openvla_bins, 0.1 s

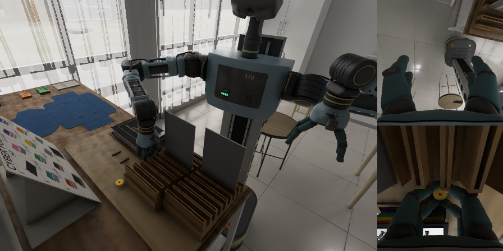R -156 133 785, -2 85 53, -67 38 -64, 0, tips 19 -6 131, 19 7 131, -19 7 131, -19 -7 131. L 366 58 570, -5 84 55, -85 -32 42, 112, tips 19 66 131, 19 -66 131, -19 -66 131, -19 66 131. Base. Camera 576, 5 -84 -55

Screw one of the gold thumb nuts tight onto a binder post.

128 120 123 128 128 128 0 128 128 128 128 128 128 128 128 128 128 128 128 128 128 128 128 128 128 255 128 128 128 128 128 128 128 128 128 128 128 128 128 128 128
